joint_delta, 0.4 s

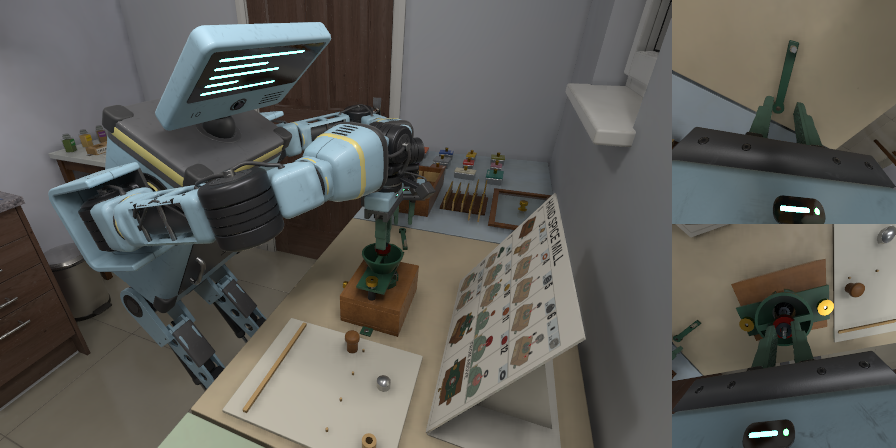R joints 136 10 -91 82 105 -94 72, 509 5 172, 0 -1 -100, 1 -100 1, 21. L joints 127 62 -99 112 93 -87 -21, 473 320 58, 0 0 -100, -94 -34 0, 30. Torso joints 373. Base. Camera 704 -645 577, -37 80 -48, 91 41 -3

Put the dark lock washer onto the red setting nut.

R506500489502507510499510 L500500500500500500500500
